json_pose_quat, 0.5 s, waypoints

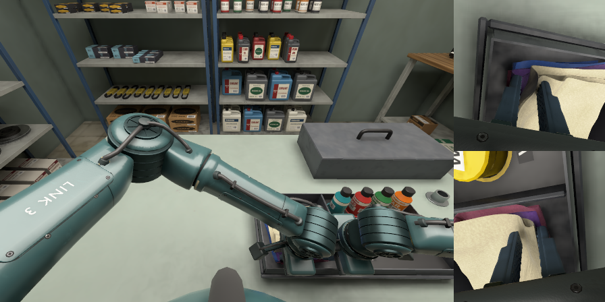R 326 -247 47, 27 1 -96, -96 0 -27, 20. L 325 -141 49, 27 -1 -96, 96 -1 27, 20. Base. Head 0 40. Camera 114 0 546, 77 0 -64, 0 -100 0
{"right": {"position": [0.326, -0.247, 0.047], "rotation": [0.099, -0.701, 0.701, -0.091], "gripper": 0.020}, "left": {"position": [0.325, -0.141, 0.049], "rotation": [0.098, 0.703, 0.698, 0.093], "gripper": 0.020}, "base": [0.000, 0.000, 0.000], "head": [0.000, 0.697]}

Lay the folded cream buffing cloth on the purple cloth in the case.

{"right": {"position": [0.320, -0.247, 0.055], "rotation": [0.098, -0.701, 0.700, -0.091]}, "left": {"position": [0.319, -0.141, 0.057]}, "head": [0.000, 0.698]}
